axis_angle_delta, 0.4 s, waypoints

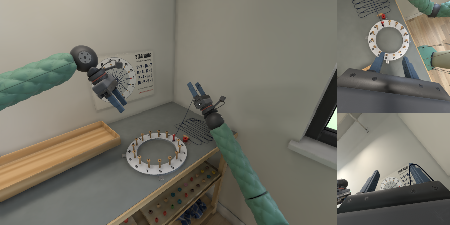R 922 -212 288, 60 41 69, 74 -62 -27, 82. L 751 120 271, -2 -50 -86, -100 3 0, 50. Base. Head -6 28. Camera 154 -8 550, 88 -9 -47, -10 -100 0

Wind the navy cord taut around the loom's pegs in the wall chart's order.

right position: 1.6 -3.3 7.8; rotation: 0.66 0.47 0.59 26.2; gripper: 10.0
left position: 2.8 -6.5 1.3; rotation: 0.35 -0.35 -0.87 1.0
base: 0.0 0.0 0.0
head: -0.1 0.0
